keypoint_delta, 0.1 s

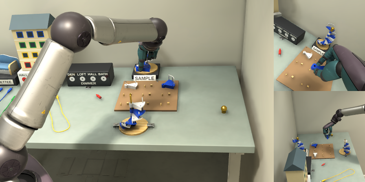R -35 583 1200, -23 97 8, 2 -8 100, 0, tips 15 36 124, 16 56 126, 6 44 66, -10 42 59, -21 41 54. Base. Camera 1549, -4 50 87, 100 8 0

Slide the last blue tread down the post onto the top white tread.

R491481440497499495495500495t502512497i502488496m500501498r500501498l500501498 B500500500
